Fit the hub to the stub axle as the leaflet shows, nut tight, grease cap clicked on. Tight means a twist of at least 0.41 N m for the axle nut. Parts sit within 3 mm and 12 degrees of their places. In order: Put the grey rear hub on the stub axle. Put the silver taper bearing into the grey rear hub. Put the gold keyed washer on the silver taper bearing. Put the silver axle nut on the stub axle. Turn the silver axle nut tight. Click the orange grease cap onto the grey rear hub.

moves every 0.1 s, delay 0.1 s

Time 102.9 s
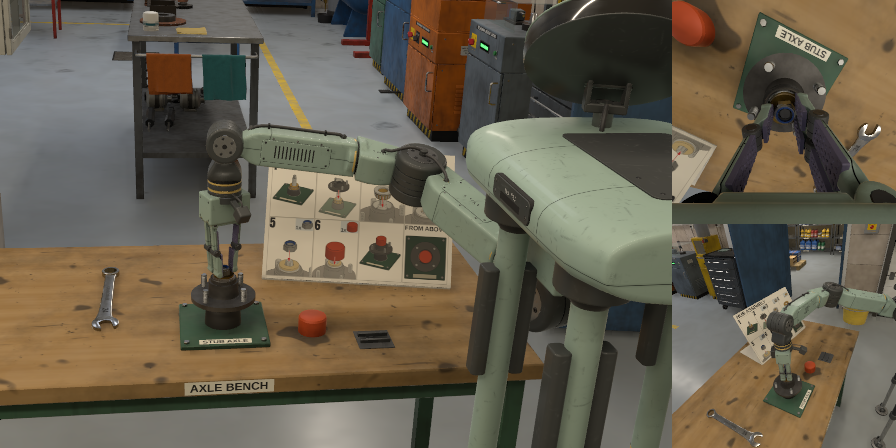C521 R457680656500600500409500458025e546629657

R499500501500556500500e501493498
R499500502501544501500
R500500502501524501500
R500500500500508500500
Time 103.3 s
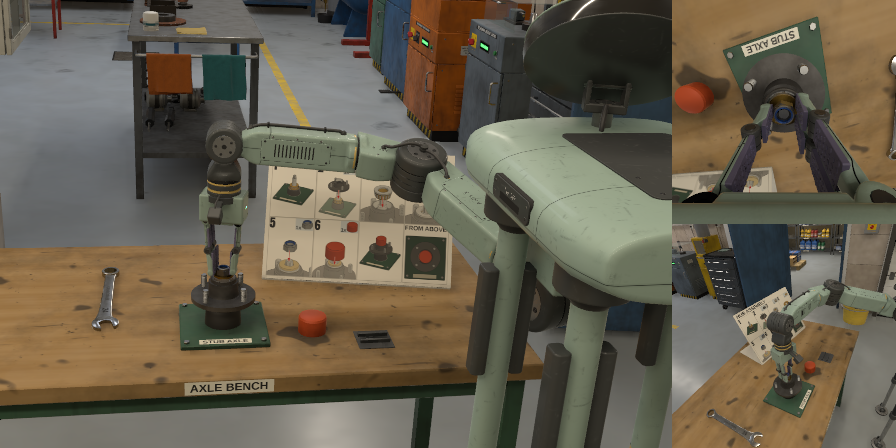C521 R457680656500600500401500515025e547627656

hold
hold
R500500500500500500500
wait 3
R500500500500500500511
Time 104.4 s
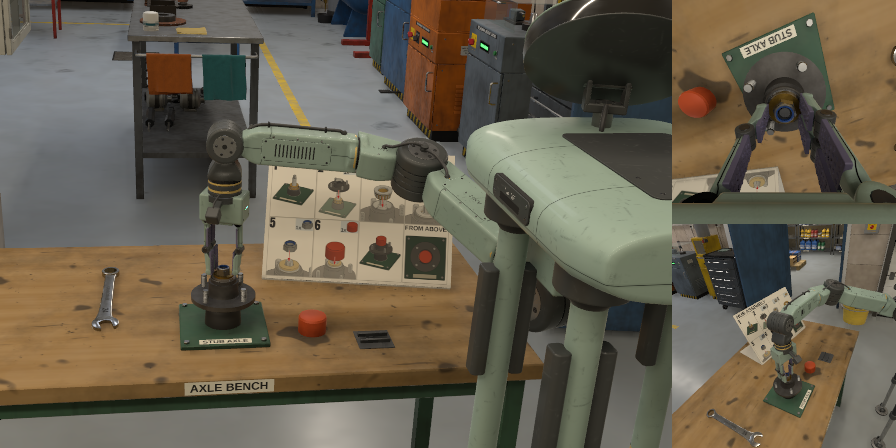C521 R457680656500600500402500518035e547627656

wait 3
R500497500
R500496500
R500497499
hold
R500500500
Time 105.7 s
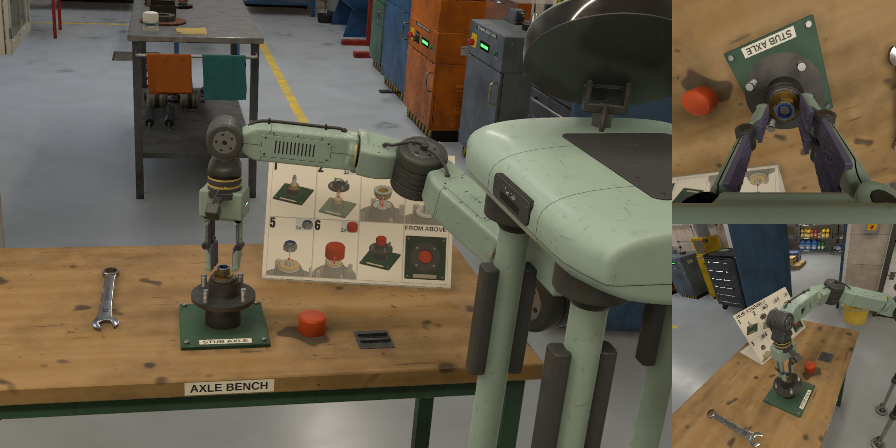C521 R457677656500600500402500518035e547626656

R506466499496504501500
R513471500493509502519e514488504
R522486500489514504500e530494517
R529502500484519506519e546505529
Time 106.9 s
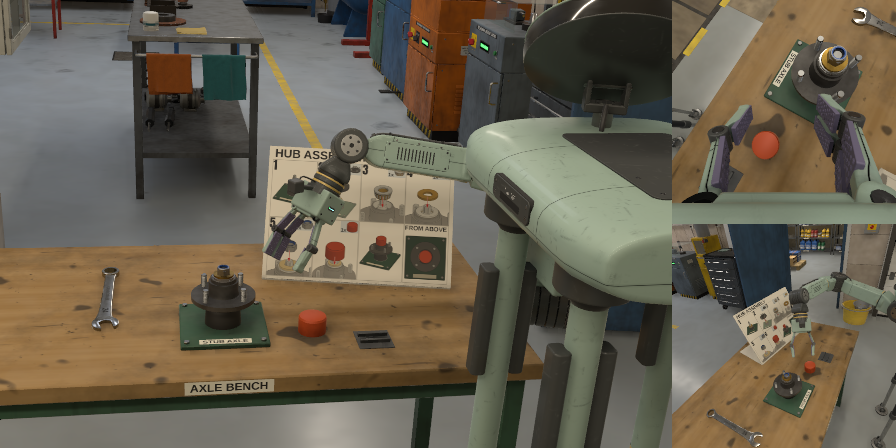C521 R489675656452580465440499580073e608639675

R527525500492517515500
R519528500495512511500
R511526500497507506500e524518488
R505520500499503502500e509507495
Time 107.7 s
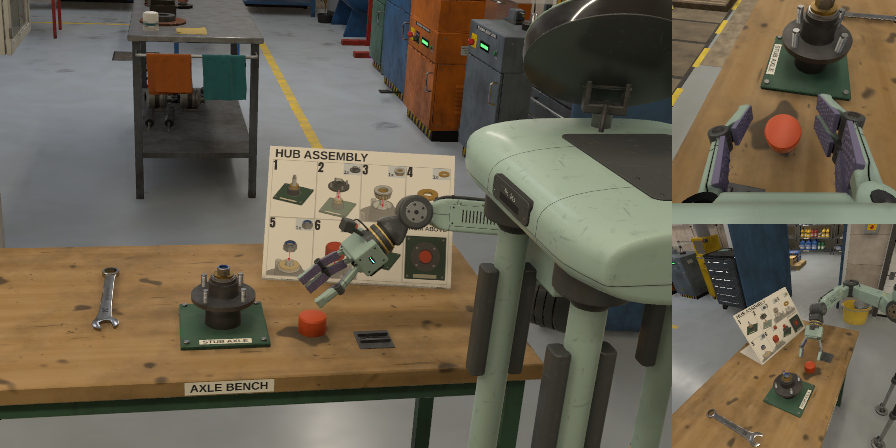C521 R502691657425561473466500594073e638658667

R500500501
hold
hold
R500502500
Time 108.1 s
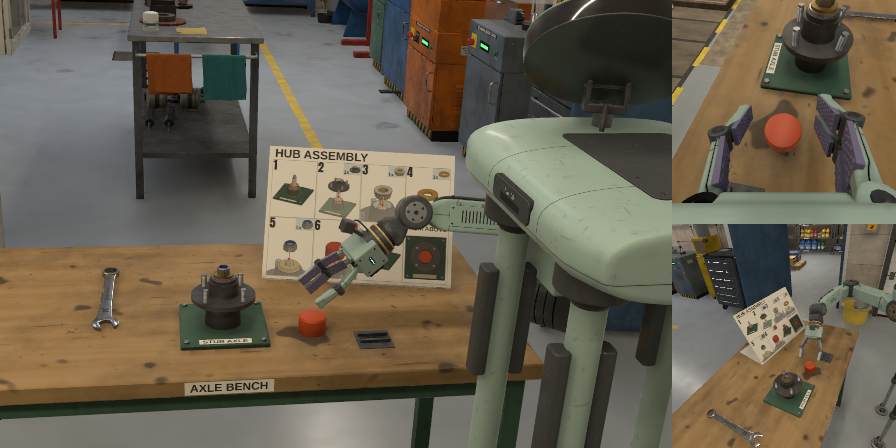C521 R502692657425561473466500594073e638658668

hold
hold
hold
R500507500
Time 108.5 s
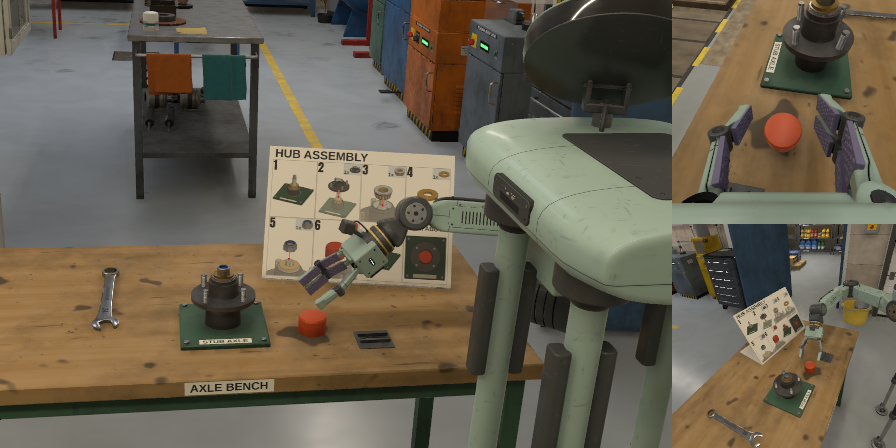C521 R502692657425561473466500594073e638658668

R499515499
R499522499
R500527499
R500524500
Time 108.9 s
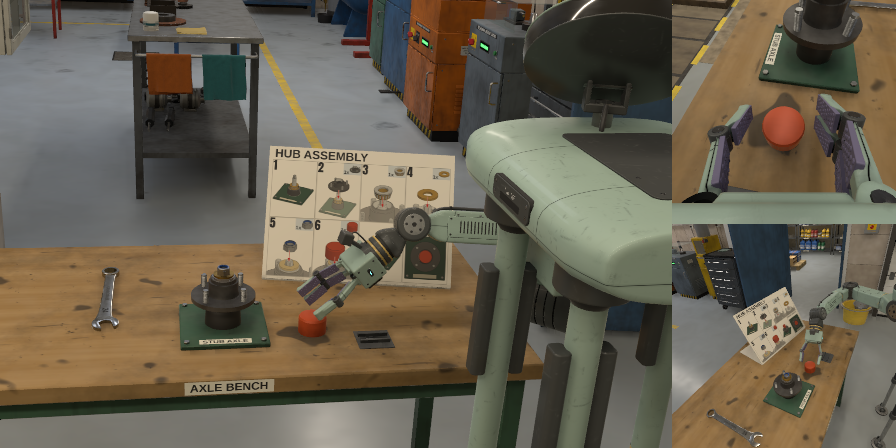C521 R502701656425561473466500594073e638663667

R500517501
R500509500e500501500
Re499496501
R500500500
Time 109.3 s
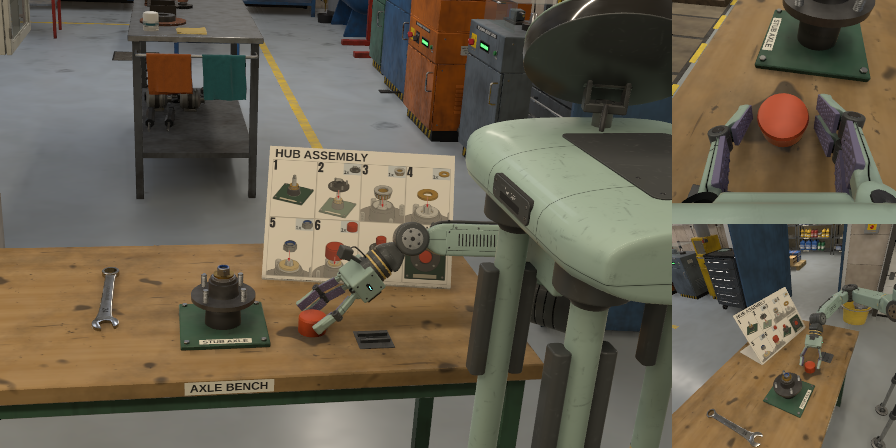C521 R502706657425561473466500594073e638666667

hold
R500500500500500500472
hold
hold
hold
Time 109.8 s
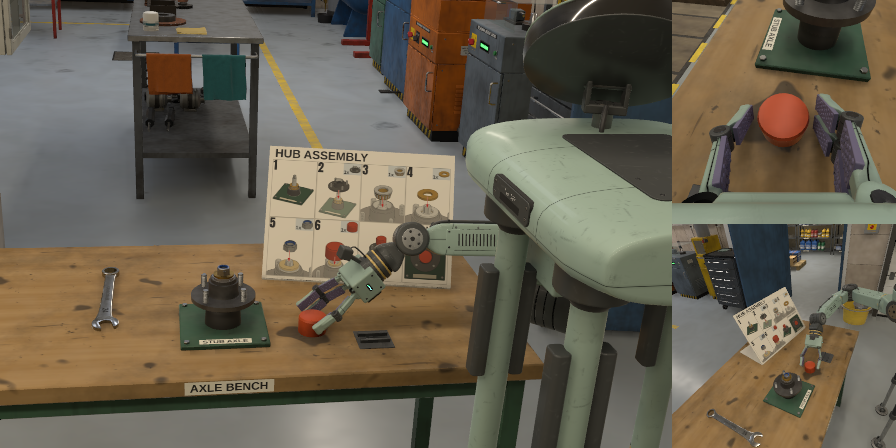C521 R502706656425561473466500594068e638665667

hold
hold
hold
hold
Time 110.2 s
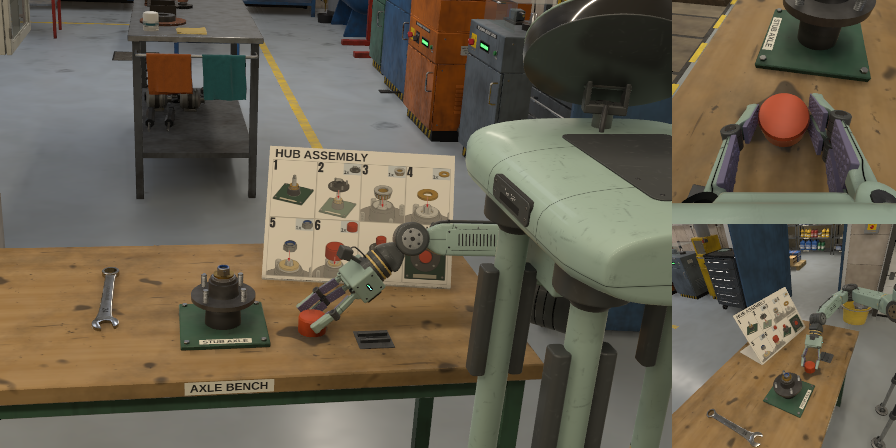C521 R502706656425561473466500594056e638665667

hold
hold
R500494500
R500485500
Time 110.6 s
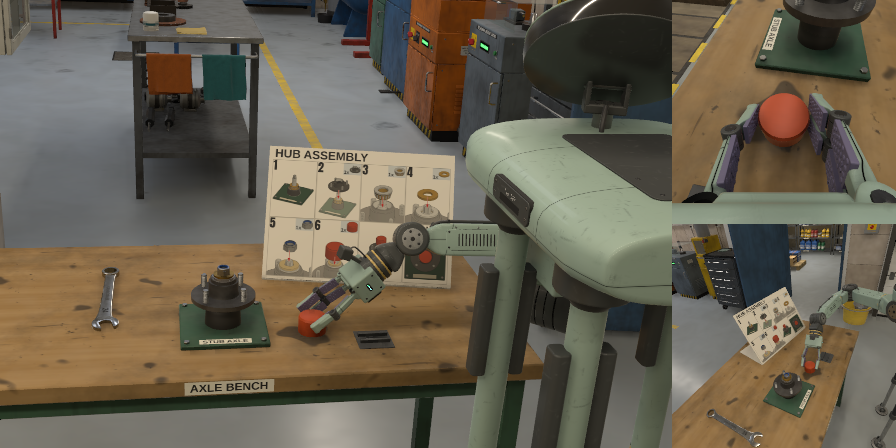C521 R502706656425561473466500594056e638665667

R500471500
R499459500
R493452500e492474505
R484452500e483471509
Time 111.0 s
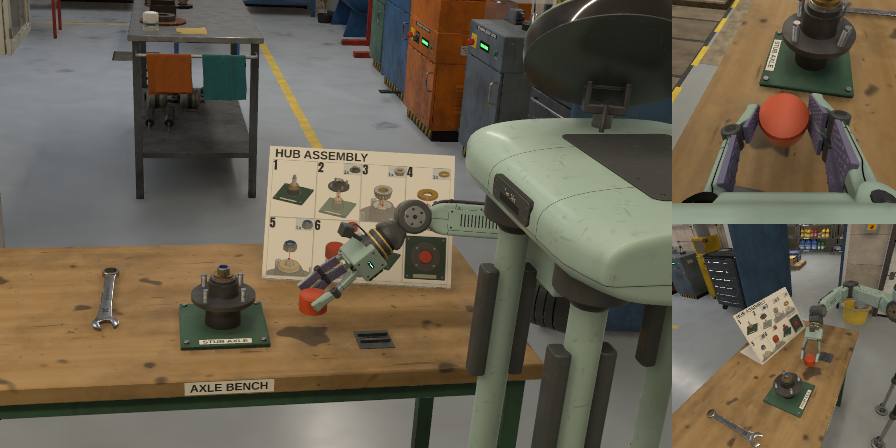C521 R502692657426561474466500594056e638659668

R471455501
R461461501
R453466501
R449467501e450475511
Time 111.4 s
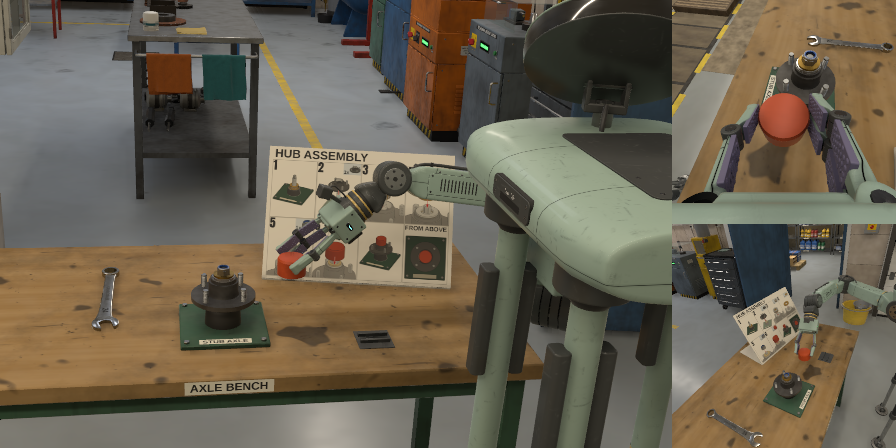C521 R485671657426561473466500594056e620646674

R448469501
R450471502
R456484502
R466500502
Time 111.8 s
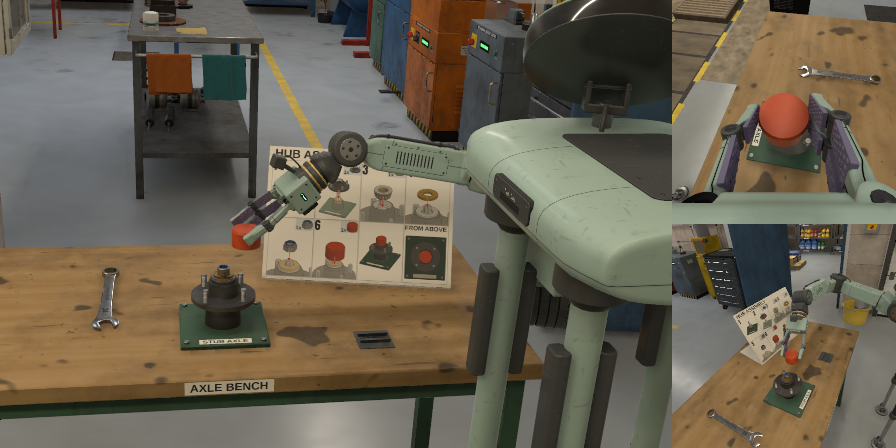C521 R464660656426562473465500594056e598638676

R478516501e482504501
R489527501e493508501
R496527501
R500520501
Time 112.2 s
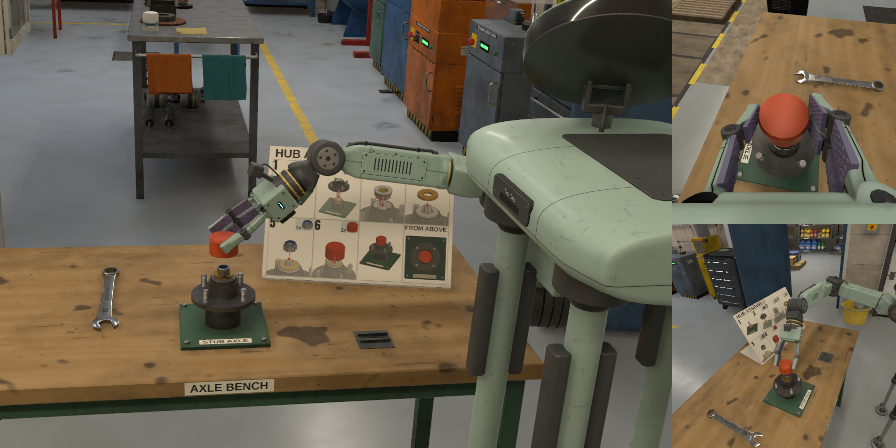C521 R457668656426561473466500594056e593640676

R501510501
hold
hold
R500502499
R500506499
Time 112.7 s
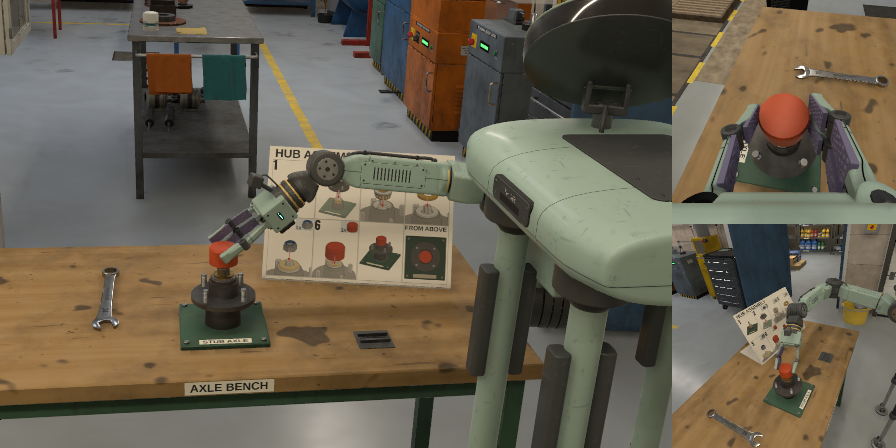C521 R457671657425561473466500594056e593643676

R500511499
R501514500
R501515501
R500514501
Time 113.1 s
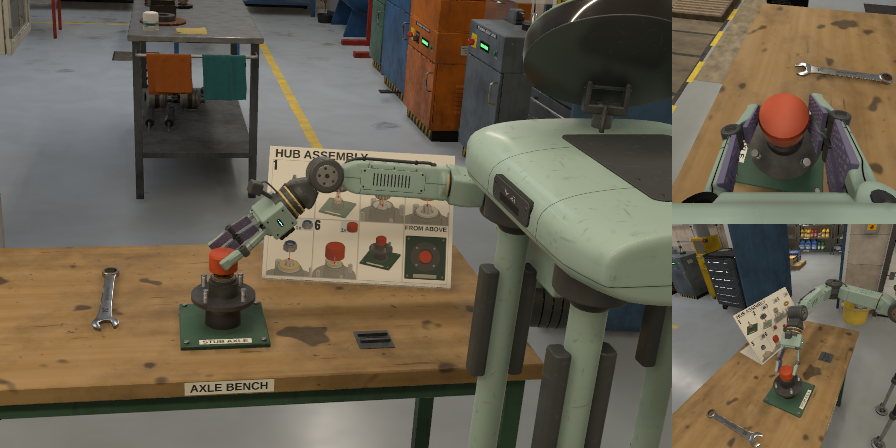C521 R458675656425561473466500594056e593645677

R500512500
R500511499
R500510500
R500510500
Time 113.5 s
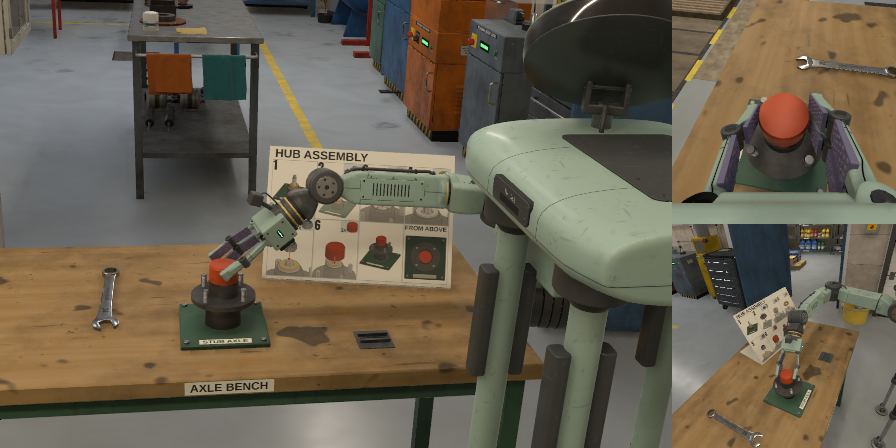C521 R458680657425560473466500594056e594648677

R500513500
R500516500e499501501
hold
hold
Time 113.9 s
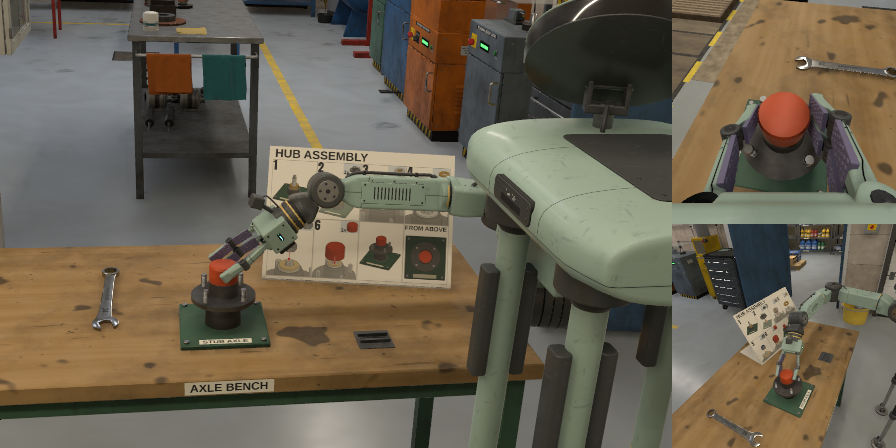C521 R458682657424560473466499594056e594649677

hold
R500507500
R500503500
R500501500
R500499500
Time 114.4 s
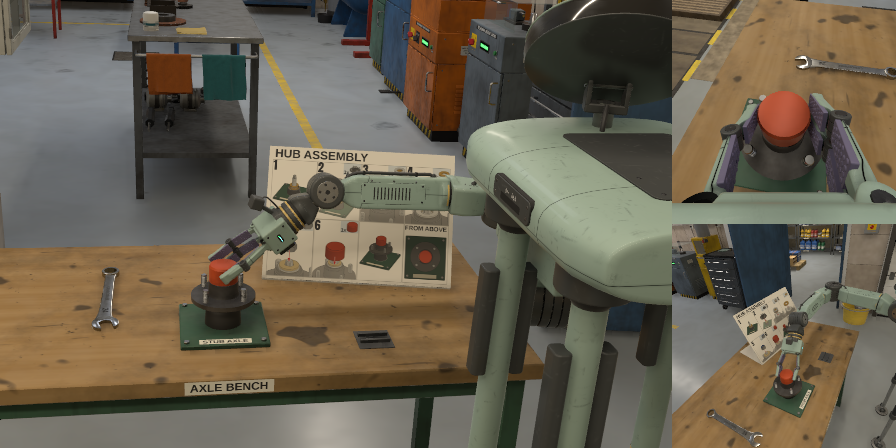C521 R457682657425560474466498594056e594648677

R500498500
hold
hold
R501498500498501499511
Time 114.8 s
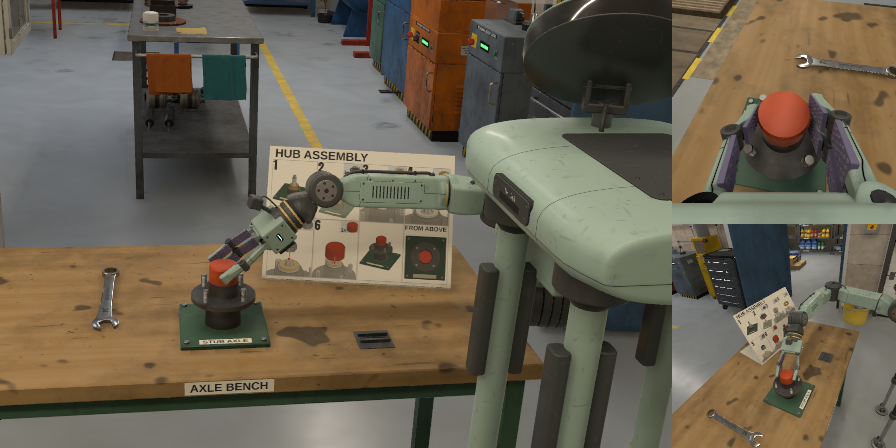C521 R457682657425561474466498594056e594647677

hold
hold
R500501500
R500501500500500500500
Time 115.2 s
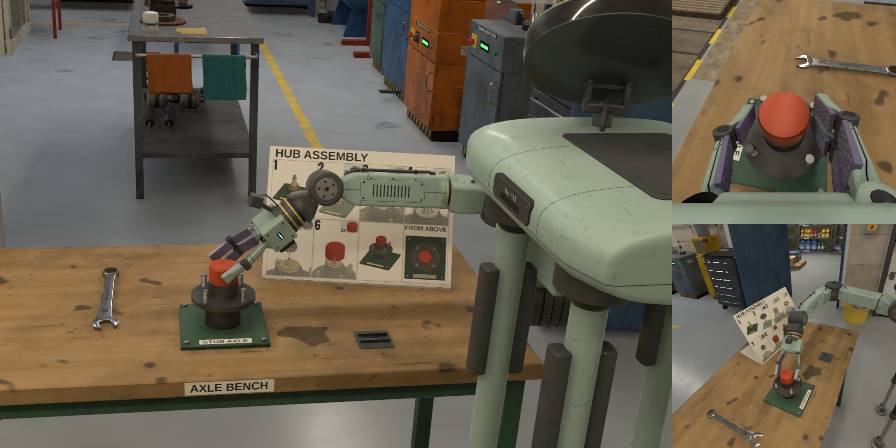C521 R458681657425561473466500594067e594647677

hold
hold
hold
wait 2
R500495500
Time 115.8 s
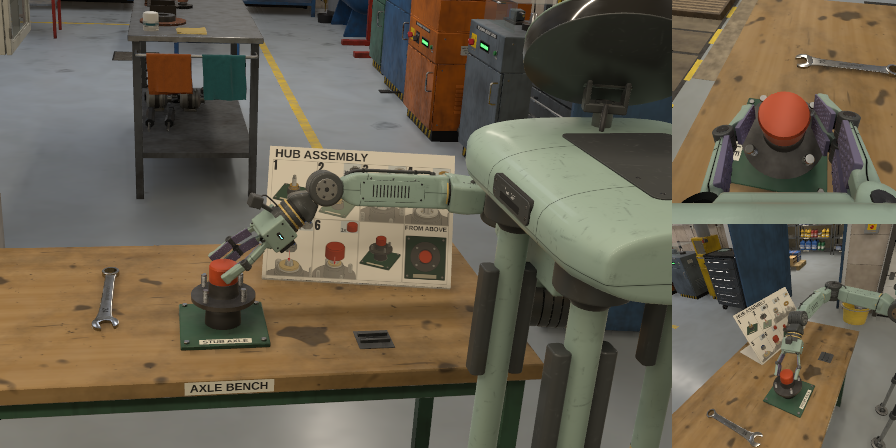C521 R458681657425561473466500594067e594647677

R500489499
R502480498
R506474497500500500504
R514472493e513483498
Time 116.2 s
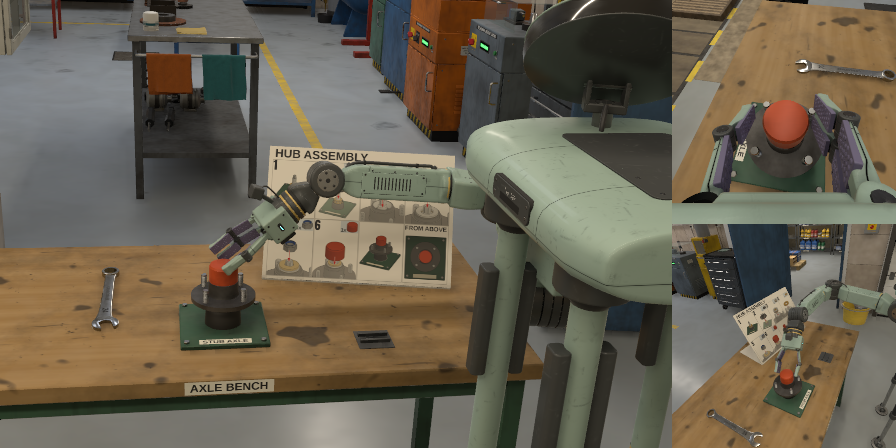C521 R459674656425561473466500594068e595644676

R523474487500500500507e522481497
R531478483e530484496
R536483481499500500505e534488495
R535487481
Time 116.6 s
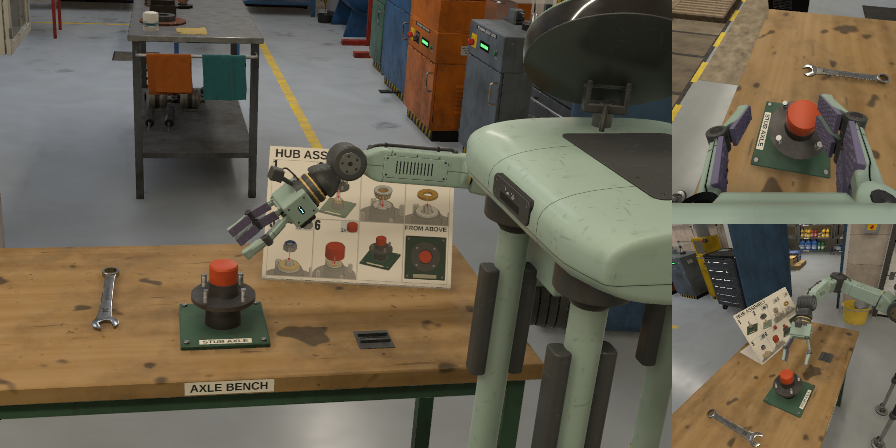C521 R472664649425561474467500594078e607636675

R530490483
R521493488
R513495493
R506498497
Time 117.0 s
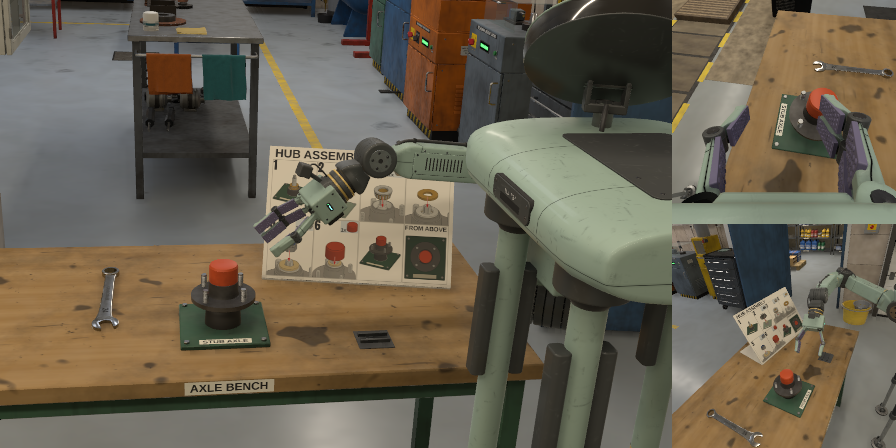C521 R481660644425561474467500594079e615634673

hold
hold
hold
hold
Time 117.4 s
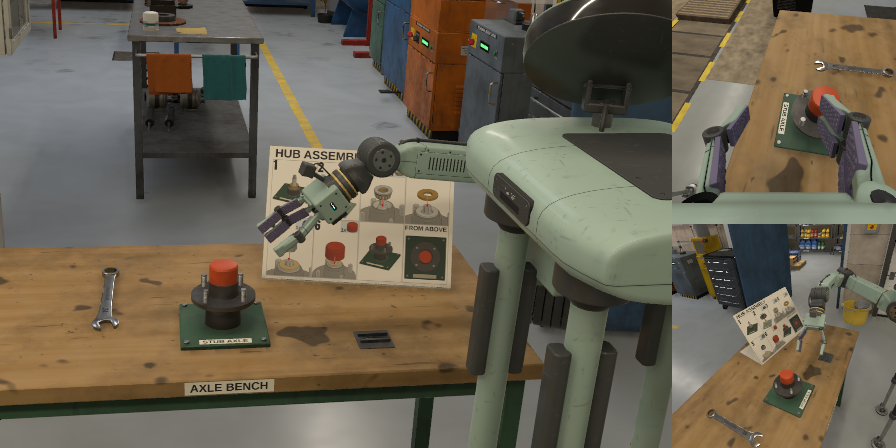C521 R482660644425561473467500594079e617634673

hold
hold
hold
hold
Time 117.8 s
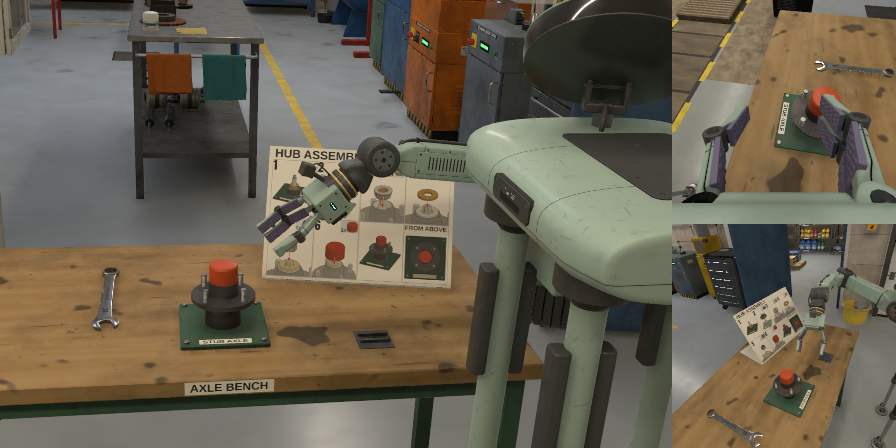C521 R482660644425561473466500594079e617635673

done
